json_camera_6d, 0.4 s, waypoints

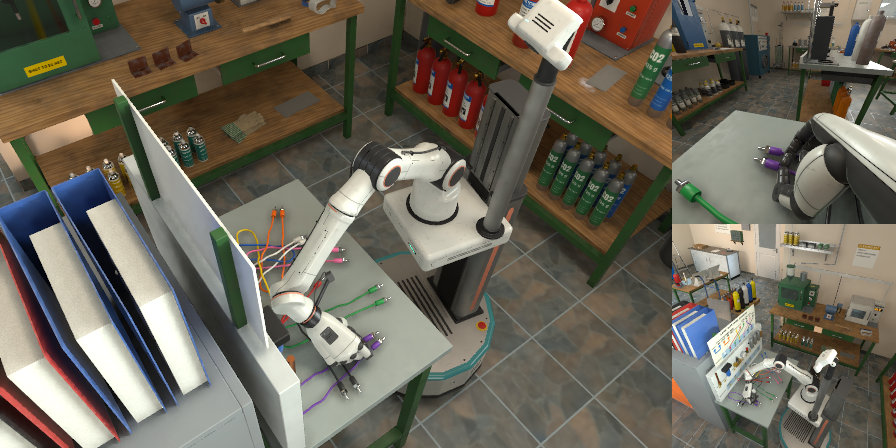R 75 343 1553, 44 32 84, 56 64 -53, 0, tips 25 56 154, 27 75 156, 9 62 93, -14 58 83, -30 58 75. Base. Camera 1409, 1 -64 -77
{"arm": {"position": [0.075, 0.343, 1.553], "rotation": [0.705, -0.703, -0.100, 0.560, 0.637, -0.530], "gripper": 0.000, "thumb": [0.025, 0.056, 0.154], "index": [0.027, 0.075, 0.156], "middle": [0.009, 0.062, 0.093], "ring": [-0.014, 0.058, 0.083], "little": [-0.030, 0.058, 0.075]}, "base": [0.000, 0.000, 0.000]}

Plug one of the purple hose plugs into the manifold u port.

{"arm": {"position": [0.075, 0.339, 1.553], "rotation": [0.701, -0.703, -0.123, 0.554, 0.645, -0.527], "gripper": 0.000, "thumb": [0.026, 0.070, 0.147], "index": [0.029, 0.062, 0.148], "middle": [0.009, 0.063, 0.089], "ring": [-0.015, 0.060, 0.080], "little": [-0.030, 0.059, 0.073]}, "base": [0.000, 0.000, 0.000]}
